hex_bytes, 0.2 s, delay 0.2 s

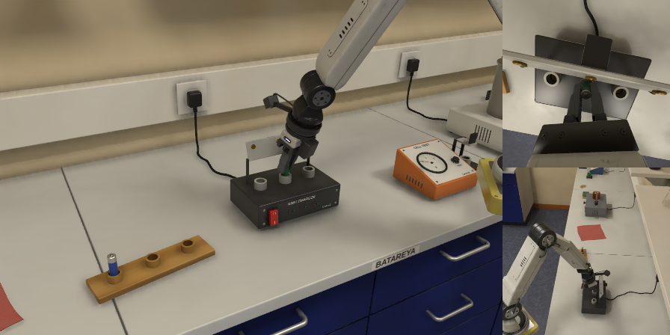R 76 430 875, -25 94 24, 69 0 73, 13. Camera 1387, 0 45 90, 100 -1 0

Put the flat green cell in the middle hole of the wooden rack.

8228007A4800800800FFF
